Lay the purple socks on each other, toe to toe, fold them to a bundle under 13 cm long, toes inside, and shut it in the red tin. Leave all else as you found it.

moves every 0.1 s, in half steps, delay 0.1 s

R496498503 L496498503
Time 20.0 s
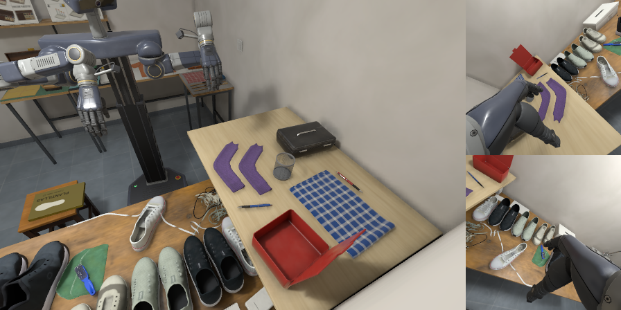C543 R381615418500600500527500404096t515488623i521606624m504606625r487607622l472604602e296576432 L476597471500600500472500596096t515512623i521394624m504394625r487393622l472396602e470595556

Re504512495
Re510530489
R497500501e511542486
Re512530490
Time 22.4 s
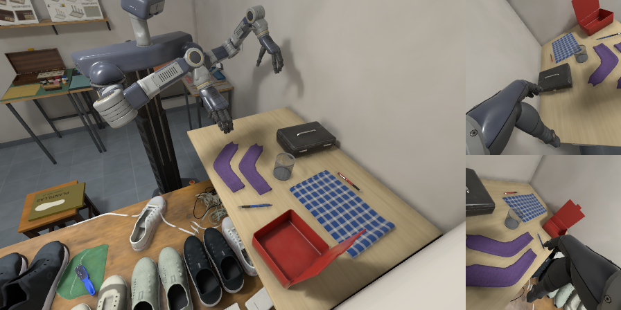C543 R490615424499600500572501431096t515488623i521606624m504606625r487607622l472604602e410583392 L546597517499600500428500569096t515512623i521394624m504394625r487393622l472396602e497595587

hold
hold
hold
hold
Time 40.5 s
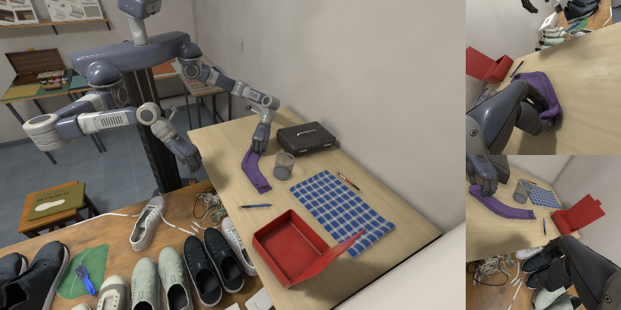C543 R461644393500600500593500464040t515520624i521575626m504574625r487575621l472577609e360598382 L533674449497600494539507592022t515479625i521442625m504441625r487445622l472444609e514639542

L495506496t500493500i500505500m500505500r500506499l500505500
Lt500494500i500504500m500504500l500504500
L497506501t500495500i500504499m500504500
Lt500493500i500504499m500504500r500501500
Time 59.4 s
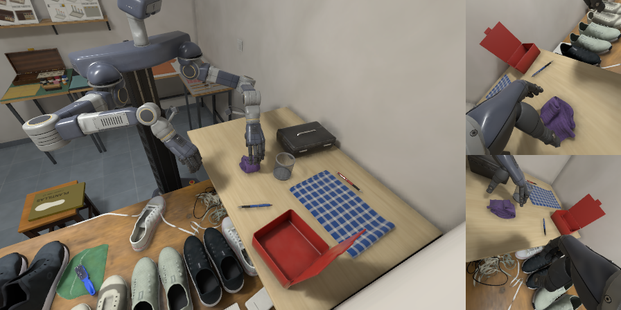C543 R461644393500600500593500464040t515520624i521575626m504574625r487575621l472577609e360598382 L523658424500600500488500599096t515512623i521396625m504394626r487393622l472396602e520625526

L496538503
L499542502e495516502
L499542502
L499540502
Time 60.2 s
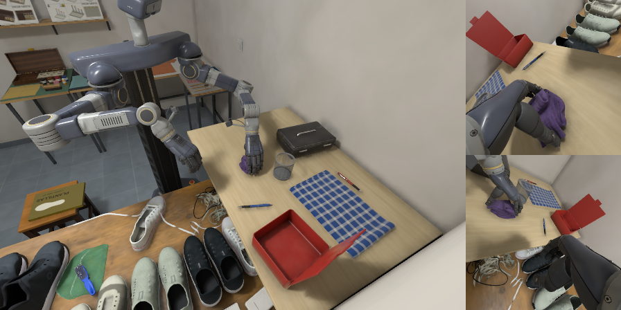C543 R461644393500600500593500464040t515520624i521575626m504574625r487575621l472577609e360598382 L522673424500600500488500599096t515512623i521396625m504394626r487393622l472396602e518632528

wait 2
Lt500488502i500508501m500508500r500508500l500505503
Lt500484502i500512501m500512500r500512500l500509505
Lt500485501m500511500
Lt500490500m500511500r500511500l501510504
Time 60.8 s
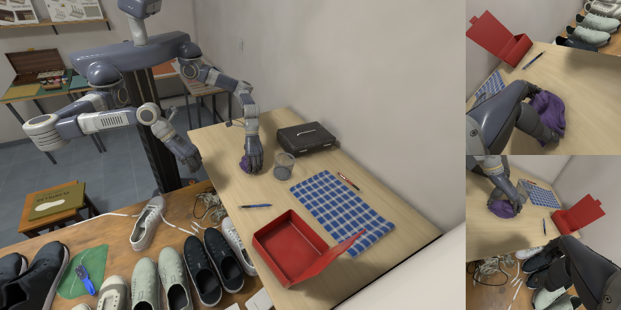C543 R461644393500600500593500464040t515520624i521575626m504574625r487575621l472577609e360598382 L522674425500600500488500599086t515503625i521403627m504400626r487400622l472400605e518633528

Lt500492499i500506499m500512500r500511500l501509503
Lt500489500i500510500m500512500r500511500l500509502
Lt500488500i500510500m500512500r500511500l500514501
Lt500489500i500510500m500512500r500511500l500512500
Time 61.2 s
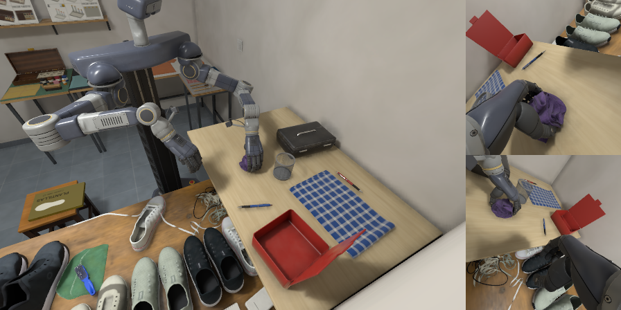C543 R461644393500600500593500464040t515520624i521575626m504574625r487575621l472577609e360598382 L522674425500600500488500599062t515491624i521412626m504414626r488414622l473412609e518633528

Lt500492500i500511500m500505500r500511500l500509500
Lt500498500i500506500m500506500r500505500
Lt499498500i500506500r500504500
Lt500496499i500503499m500504499r500505500l500504500
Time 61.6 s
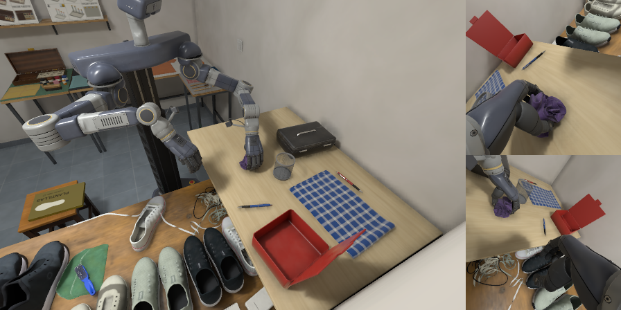C543 R461644393500600500593500464040t515520624i521575626m504574625r487575621l472577609e360598382 L522674425500600500488500599042t516481625i521424626m504424626r488425622l472424609e518633528

Lt500498500m500502500r500502499l500501500
Lt500494499i500504499m500503499r500506499l500506500
Lt499500500i500501500m500501500r500499500l500498500
hold
Lm500499500r500497500
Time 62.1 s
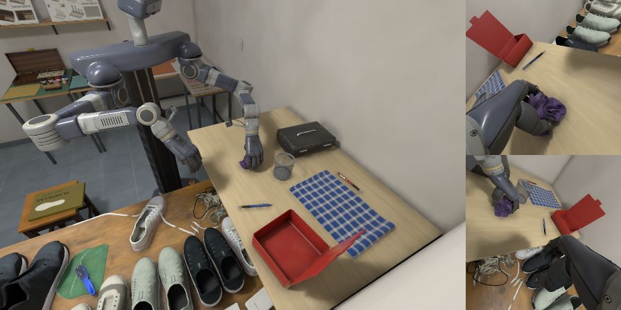C543 R461644393500600500593500464040t515520624i521575626m504574625r487575621l472577609e360598382 L522674425500600500488500599034t515478624i521428625m504428625r487430621l472429610e518633528

hold
L497492501
L497478501t500499500i501500501
L499460502
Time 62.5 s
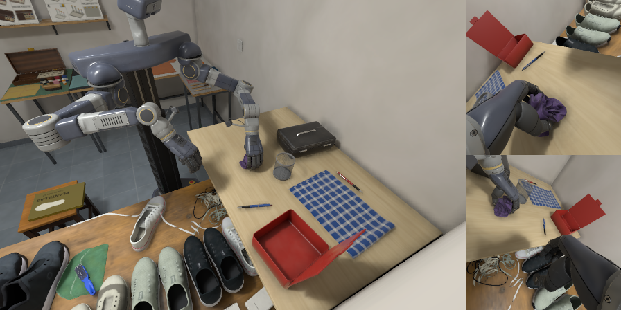C543 R461644393500600500593500464040t515520624i521575626m504574625r487575621l472577609e360598382 L522672425500600500488500599037t515480624i521428625m504427625r487427622l472425609e518633528

L499442502499498497500e512468493
L497434501498490499500i500500499e513464495
L497442501496480498500
L498454504495474497500
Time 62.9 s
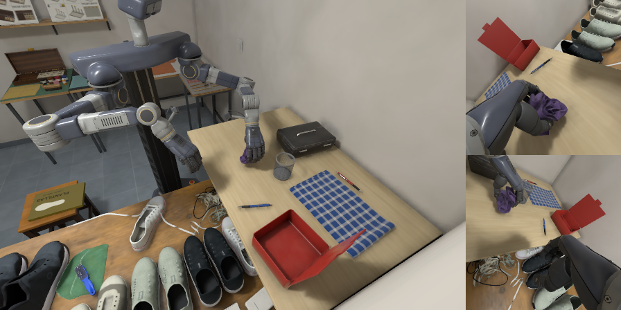C543 R461644393500600500593500464040t515520624i521575626m504574625r487575621l472577609e360598382 L522660424500600499483501599036t515479624i522428626m504427625r487427622l472425609e520627527

L498458504492472498500
L498460504494472499500
L497462501495474497500
L497466501495478497500
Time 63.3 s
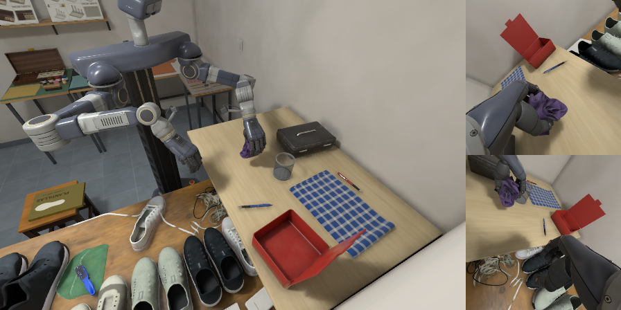C543 R461644393500600500593500464040t515520624i521575626m504574625r487575621l472577609e360598382 L522652425503600495463506593037t515479624i521427625m504427625r487427622l472425609e521623527

L498474504496482498500e503482493
L498482504498488499500
L499490502
hold
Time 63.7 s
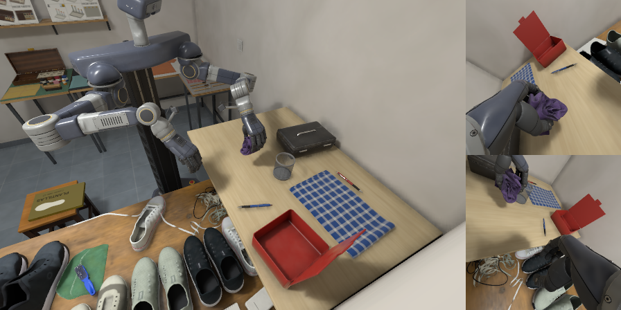C543 R461644393500600500593500463040t515520624i521575626m504574625r487575621l472577609e360598382 L522647425504600493452508587037t515479624i521427625m504427625r487427622l472425609e522620526

hold
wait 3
B501500500
B502499499
B504498498
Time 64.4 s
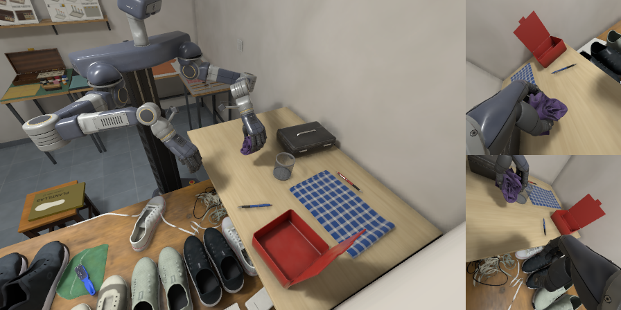C543 R461644393500600500593500464040t515520624i521575626m504574625r487575621l472577609e360598382 L523647424504600493453508588037t515479624i521427625m504427625r487427622l472425609e522620526

L497500501 B505497498
B506497498
B507496497
B508496496
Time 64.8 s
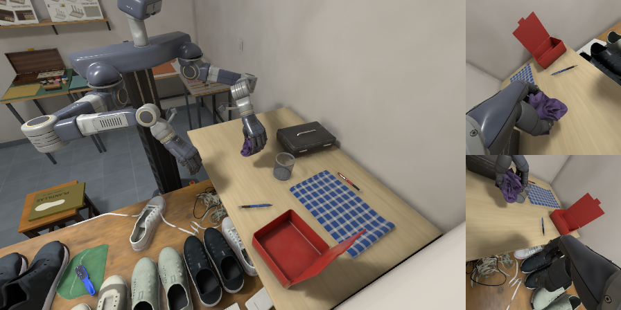C543 R462644391500600500593500463040t515520624i521575626m504574625r487575621l472577609e360598380 L523647421504600493453508588037t515479624i521427625m504427625r487427622l472425609e523620523

B508496497
B509495497
B509495496
B509495496
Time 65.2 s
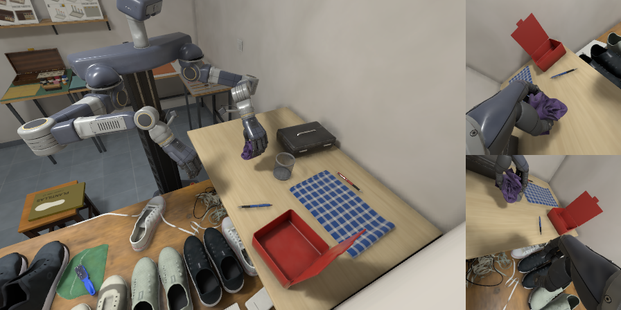C543 R462644386500600500593500462040t515520624i521575626m504574625r487575621l472577609e360598376 L523647416504600493454508588037t515479624i521427625m504427625r487427622l472425609e524620518

B509496496
B508496497
B507496497
B507496497
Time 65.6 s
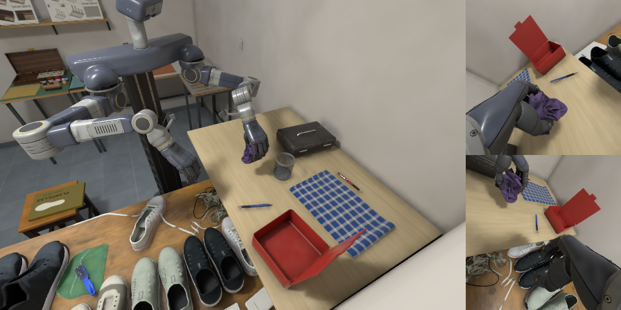C543 R461644381500600500592500461040t515520624i521575626m504574625r487575621l472577609e360598373 L523647411504600493455508589037t515479624i521427625m504427625r487427622l472425609e526620512

B506497497
B505498498
B503498499
B502499499
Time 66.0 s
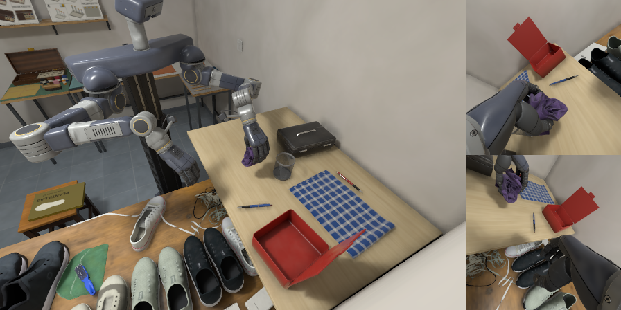C543 R461644378500600500592500460040t515520624i521575626m504574625r487575621l472577609e360598370 L523647407504600493456508589037t515479624i521427625m504427625r487427622l472425609e526620508

B502499499
B507496497
B517491493
B528485489
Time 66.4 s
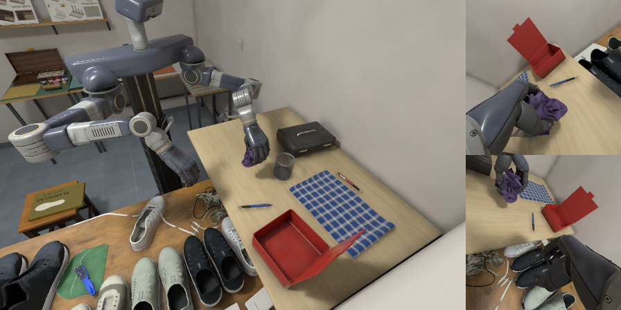C543 R461643377500600500592500460040t515520624i521575626m504574625r487575621l472577609e360598369 L523646405504600492456509589037t515479624i521427625m504427625r487427622l472425609e527620506

B537480485
B544477482
B547475480
B547474480
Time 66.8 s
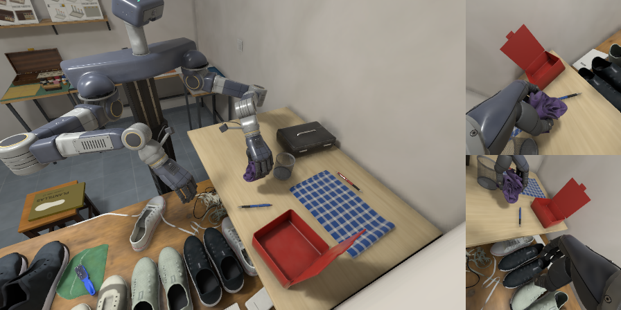C543 R461644357500600500590500456040t515520624i521575626m504574625r487575621l472577609e359598354 L524647383504600492460508591037t515479624i521427625m504427625r487427622l472425609e532620484

B544476481
B539479484
B531483487
B521488491
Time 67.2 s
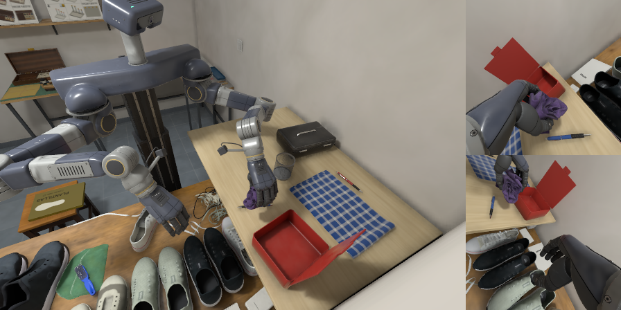C543 R458644332500600501587500451040t515520624i521575626m504574625r487575621l472577609e356598335 L523647354503600493465508593037t515479624i521427625m504427625r487427622l472425609e537620455

B510495495
hold
hold
hold
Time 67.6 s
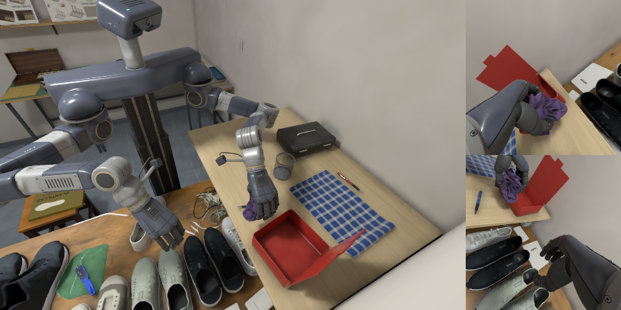C543 R457644324500600501586500449040t515520624i521575626m504574625r487575621l472577609e355597330 L522647346503600493467508594037t515479624i521427625m504427625r487427622l472425609e538620447

hold
L500504491500500500500
L498502495
hold
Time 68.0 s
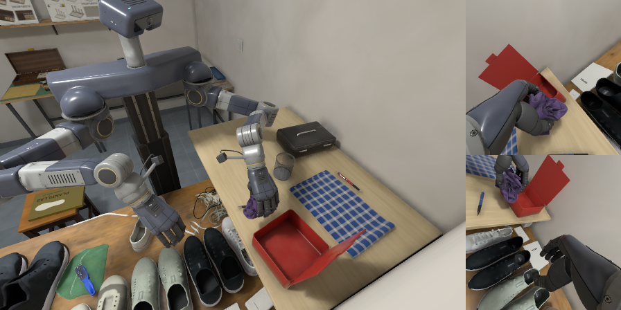C543 R457644326500600500586500449040t515520624i521575626m504574625r487575621l472577609e356598330 L523647347503600492467509594037t515479624i521427625m504427625r487427622l472425609e538620447

hold
hold
hold
R500500500 L500500500
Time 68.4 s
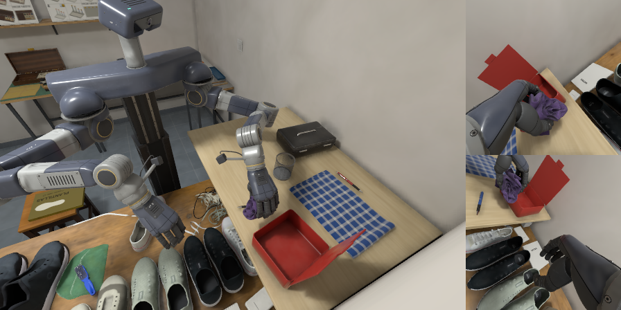C543 R457643325500600500586500449040t515520624i521575626m504574625r487575621l472577609e356598330 L522647347503600492467509594037t515479624i521427625m504427625r487427622l472425609e538620447

hold
hold
hold
hold
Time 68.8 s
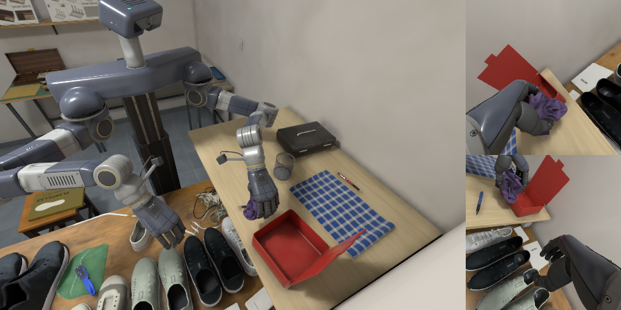C543 R457644325500600500586500449040t515520624i521575626m504574625r487575621l472577609e356598330 L523647346503600492467509594037t515479624i521427625m504427625r487427622l472425609e538620447

L517498493500494500500
L538498481500488500500
L558498468498484499500
L573498460496480498500
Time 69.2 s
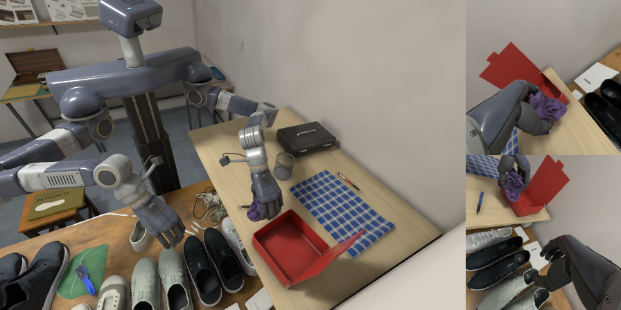C543 R457644325500600500586500449040t515520624i521575626m504574625r487575621l472577609e356598330 L526647344503600492463508592037t515479624i521427625m504427625r487427622l472425609e537620445

L578498458498478499500e492486465
L574504458498478499500e491482460
L555526455502484501500e484494455
L534552457505492503500e478506449
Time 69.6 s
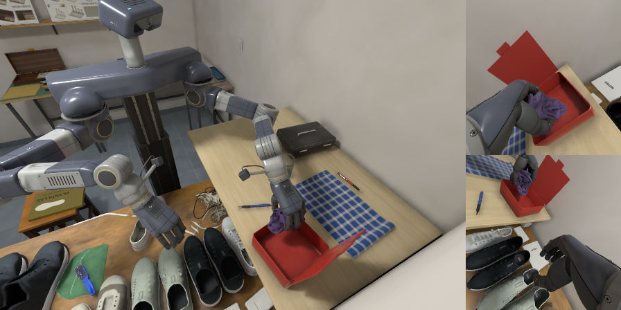C543 R457644325500600500586500449040t515520624i521575626m504574625r487575621l472577609e356598330 L543647335505600492449509585037t515479624i521427625m504427625r487427621l472425609e536617438

L516572468507496503500e477518460
L504580482507498503500e480526473
L500574496505500503500
L499558502504500502500
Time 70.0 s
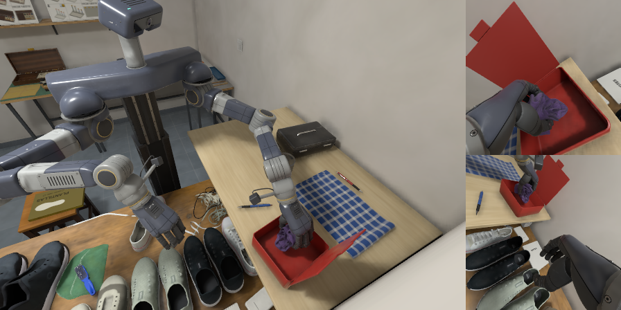C543 R457644325500600500586500449040t515520624i521575626m504574625r487575621l472577609e356598330 L548662327502600497445503584037t515479624i521427625m504427625r487427621l472425609e532620430

L498540504501500503500
L498526504501500503500
hold
L499502502
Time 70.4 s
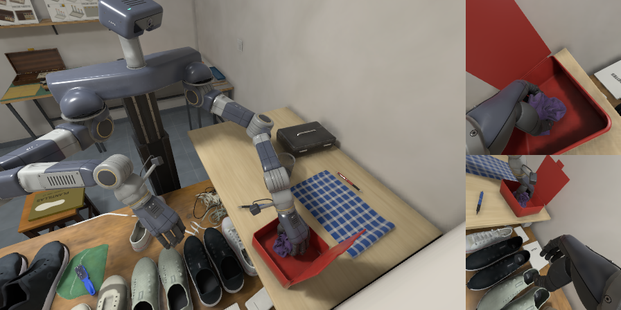C543 R457644325500600500586500449040t515520624i521575626m504574625r487575621l472577609e356598330 L548671327500600500445500584037t515479624i521427625m504427625r487427621l472425609e530625429

hold
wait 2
Lt500509500i500491500m500491500r500491500l500492500
Lt500517500i500483500m500483500r500483500l500484499
L499496502t500524500i499479501m500480501r500481501l500479496
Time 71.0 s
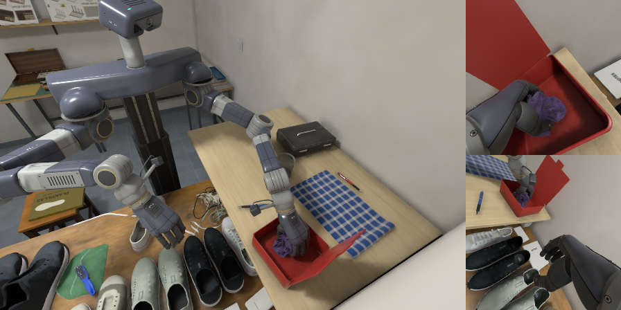C543 R457644325500600500586500449040t515520624i521575626m504574625r487575621l472577609e356598330 L548672327500600500445500584045t515483625i521423625m504423625r487423622l472421610e530625429

Lt500521500i499483501m500480500r500483500l500483495
Li500490500r500488500
Li500494499r500492499l500495498
hold
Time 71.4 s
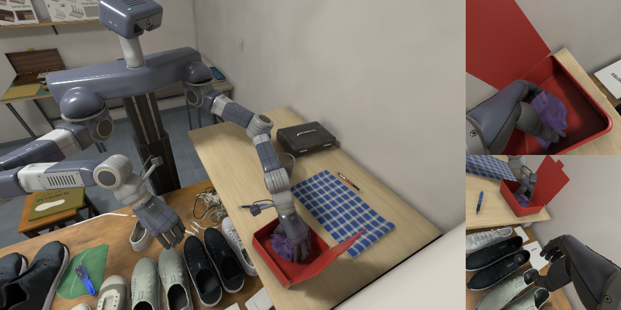C543 R457644325500600500586500449040t515520624i521575626m504574625r487575621l472577609e356598330 L548672327500600500445500584090t515507625i521403626m504401625r487402622l472401605e530625429

hold
Li500499500
hold
L498484504
L498460504499500497500
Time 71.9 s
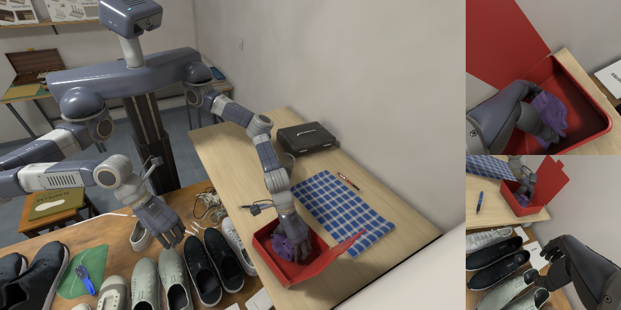C543 R457644325500600500586500449040t515520624i521575626m504574625r487575621l472577609e356598330 L548671327500600500445500584092t515507625i521400625m504400625r487399621l472399604e530625429

L499432502497500496500e508468497
L499410502496500498500e510456498
L501398498493500497500e508452493
L504394491492500494500e503452490
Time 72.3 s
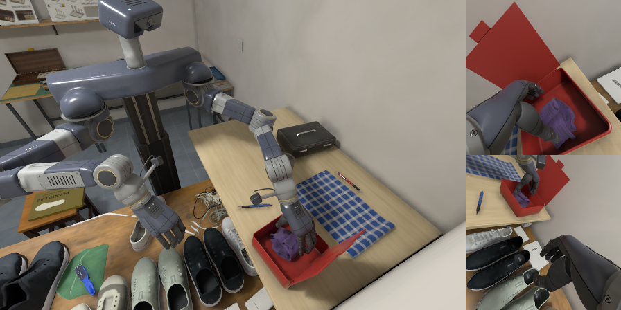C543 R457644325500600500586500449040t515520624i521575626m504574625r487575621l472577609e356598330 L548656327502600497445503584092t515507625i521400625m504400625r487399621l472399604e532619429

L509396486490500493500e500452487
L510398485488500492500
L510400485488500492500
L510406485490500493500
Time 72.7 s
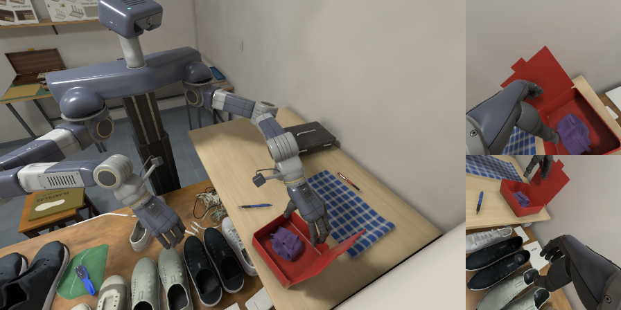C543 R457644325500600500586500449040t515520624i521575626m504574625r487575621l472577609e356598330 L550633323507599489446513583092t515507625i521400625m504400625r487399621l472399604e532608427

L508418488492500494500
L506434492493500497500
L504458495495500497500
L502482501e498486499
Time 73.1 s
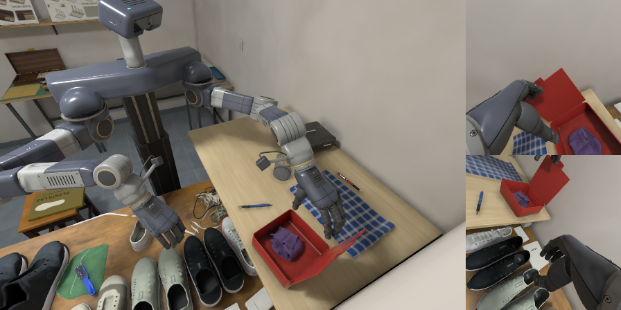C543 R457644325500600500586500449040t515520624i521575626m504574625r487575621l472577609e356598330 L552617320511598484446520582092t515507625i521400625m504400625r487399621l472399604e531601424

hold
hold
hold
L507486490486500491500t500493500i500509500m500508500r500509500l500506503
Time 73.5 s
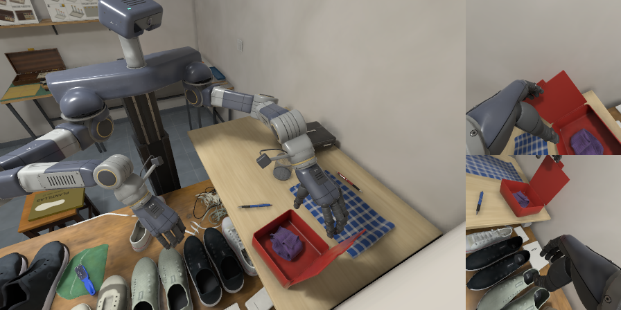C543 R457644325500600500586500449040t515520624i521575626m504574625r487575621l472577609e356598330 L553616320511598483446520582092t515507625i521400625m504400625r487399621l472399604e531599424

L515474478473500482500t500489500i500513500m500512500r500513500l500510504
L518472476468500480500i500512500m500512500r500512500l500510504
L520474472469500481500t500491499i500511500m500512500r500512500l501509502
L529486458481498489500t500490500i500512500m500512500r500512500l500512501
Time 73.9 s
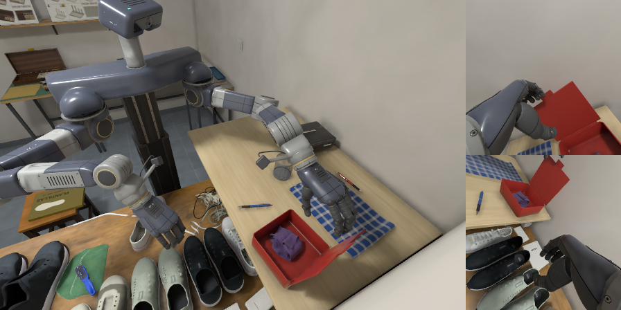C543 R457644325500600500586500449040t515520624i521575626m504574625r487575621l472577609e356598330 L556611314523591465450541576069t515496625i521412625m504412625r487412621l472409608e532601427

L534500448t500489500i500512500m500512500r500512500l500514500
L526518455t500489500i500511500m500511500r500510500l500512500
L515530474t500490500i500505500m500505500r500505500l500505500
L504530497t500500499i500501500m500501500r500504500l500503500
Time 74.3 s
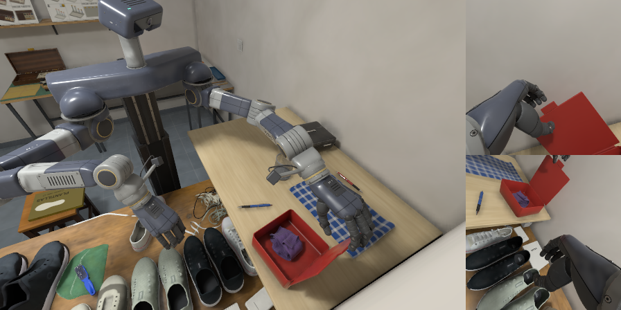C543 R457644325500600500586500449040t515520624i521575626m504574625r487575621l472577609e356598330 L563612304526588461451547573043t515484625i521427625m504426625r487426621l472425609e528602420

L493522519t501494499i500505499m500503499l500501500e512510517
L478512541t500498500i500502500m500502500r500501500
L464506556t500493500i500504500m500502500
L457510566t501485497i500508498m500504499
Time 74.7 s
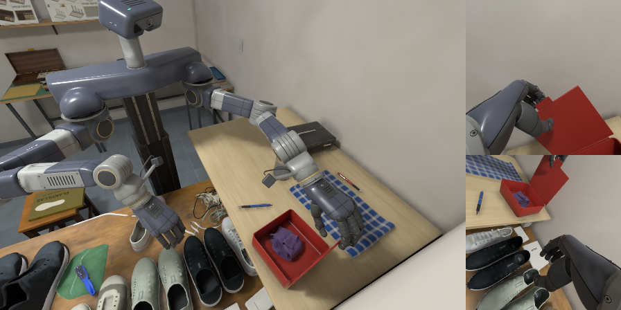C543 R457644325500600500586500449040t515520624i521575626m504574625r487575621l472577609e356598330 L560617309526588461451547573035t515479624i521430625m504428625r487428621l472426609e530605423

L455516569t502478494i500511497m500506498
L458516564t500503500i500497500m500499500
L460518559t499511503m500497501e516518545
L462536560499500497500e513530551
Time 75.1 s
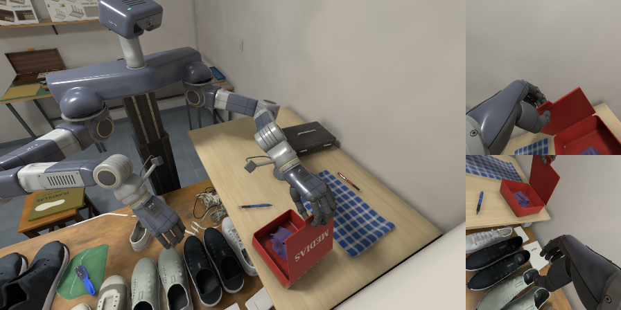C543 R457644325500600500586500449040t515520624i521575626m504574625r487575621l472577609e356598330 L551620322526588460451548573020t516467622i521434624m504431624r487428621l472426609e536611436

L461556561494500495500i500497501e508554557
L462566560488502492500
L465568554485502490500
L468570547483500489500
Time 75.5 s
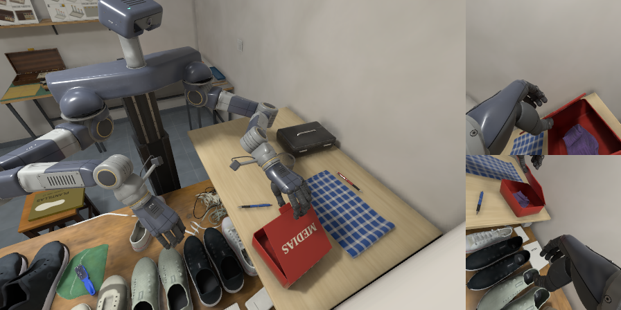C543 R457644325500600500586500449040t515520624i521575626m504574625r487575621l472577609e356598330 L543632335530584454454555570034t515478625i521429626m504429625r487428621l472426609e538622448

L473570538485500490500e470584548
L480564528486500491500e467572542
L485558522490500493500e464564534
L489548513494500495500e472548522
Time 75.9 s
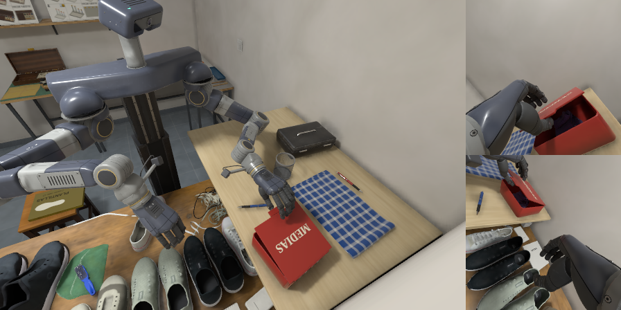C543 R457644325500600500586500449040t515520624i521575626m504574625r487575621l472577609e356598330 L538646342536575445458566563034t515478625i521429626m504429625r487428621l472426609e531641460

L494538508
L497530505
L498522504
L500516504
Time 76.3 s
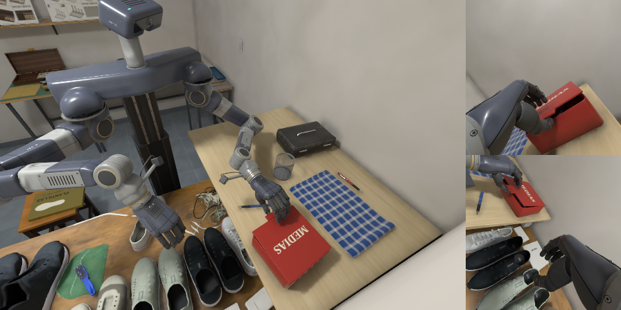C543 R457644325500600500586500449040t515520624i521575626m504574625r487575621l472577609e356598330 L537654343537574444459568561035t515478625i521429626m504429625r487428621l472426609e526649464

L500512504
L499506502
L499504502
L499502502
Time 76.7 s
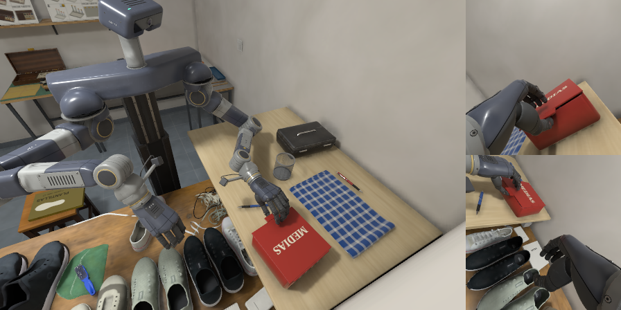C543 R457644325500600500586500449040t515520624i521575626m504574625r487575621l472577609e356598330 L537657343537574444459567562035t515478625i521429626m504429625r487428621l472426609e525651464

L499504502
L499504502t500499499
L499502502
L499502502
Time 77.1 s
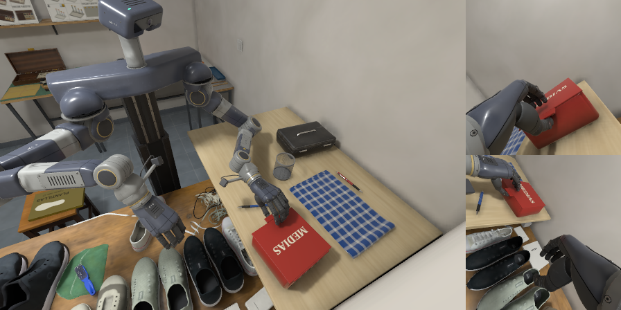C543 R457644325500600500586500449040t515520624i521575626m504574625r487575621l472577609e356598330 L537658343537574444459567562034t515478624i521429626m504429625r487428621l472426609e524652465

L499504502
L498504504
L497502507
L491502514
